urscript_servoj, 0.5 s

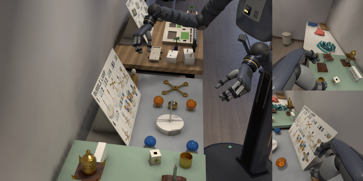R joints 9 32 4 103 61 -71 -3, 527 -272 1034, 2 42 -91, 96 24 13, 36, tips 15 21 124, 24 71 125, 6 72 125, -10 41 66, -22 39 60. L joints -6 22 6 141 -8 -83 94, 475 342 1151, 75 -21 -63, -30 -95 -4, 60, tips 15 -10 125, 24 -85 125, 6 -86 125, -10 -40 65, -22 -40 59. Torso joints 865. Camera 1175 1264 1864, -31 -78 -54, -93 36 2
servoj([0.1543, 0.5503, 0.0738, 1.7966, 1.0637, -1.2311, -0.0507]) # right
rq_move(160) # right
set_thumb([0.015, 0.021, 0.124]) # right
set_index([0.024, 0.071, 0.125]) # right
set_middle([0.006, 0.072, 0.125]) # right
set_ring([-0.010, 0.041, 0.066]) # right
set_little([-0.022, 0.039, 0.060]) # right
servoj([-0.1011, 0.3878, 0.1049, 2.4616, -0.1437, -1.4460, 1.6463]) # left
rq_move(95) # left
set_thumb([0.015, -0.010, 0.125]) # left
set_index([0.024, -0.085, 0.125]) # left
set_middle([0.006, -0.086, 0.125]) # left
set_ring([-0.010, -0.040, 0.065]) # left
set_little([-0.022, -0.040, 0.059]) # left
set_torso([0.865])

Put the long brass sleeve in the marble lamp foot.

servoj([0.2747, 0.5561, -0.1398, 1.5798, 0.8489, -1.1370, -0.2605]) # right
rq_move(172) # right
set_thumb([0.015, 0.024, 0.124]) # right
set_middle([0.006, 0.069, 0.125]) # right
set_little([-0.021, 0.039, 0.060]) # right
rq_move(85) # left
set_thumb([0.015, -0.007, 0.124]) # left
set_index([0.024, -0.086, 0.125]) # left
set_little([-0.022, -0.040, 0.060]) # left
